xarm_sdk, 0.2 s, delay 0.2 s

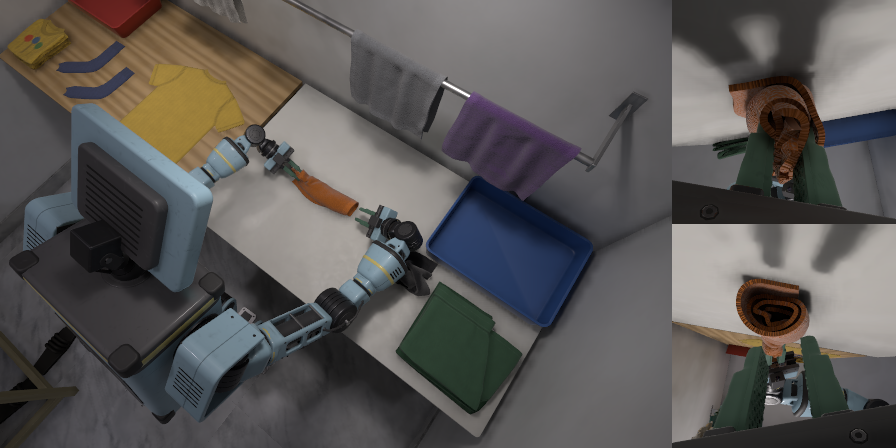R 608 -219 73, 4 85 -52, -92 -18 -35, 26. L 614 60 37, 5 -85 -53, 92 -17 36, 14. Base. Camera 213 -483 1267, 25 25 -94, 61 -79 -5
right.set_servo_cartesian([608.2, -219.4, 72.7, -145.9, 50.9, -51.4])
right.set_gripper_position(201)
left.set_servo_cartesian([614.3, 59.6, 37.1, 145.9, 50.5, 52.0])
left.set_gripper_position(108)
base.move(0.0, 0.0, 0.0)

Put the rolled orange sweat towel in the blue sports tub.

right.set_servo_cartesian([608.0, -210.5, 76.8, -150.2, 49.8, -55.6])
right.set_gripper_position(317)
left.set_servo_cartesian([613.8, 60.5, 33.7, 146.5, 50.2, 52.5])
left.set_gripper_position(76)
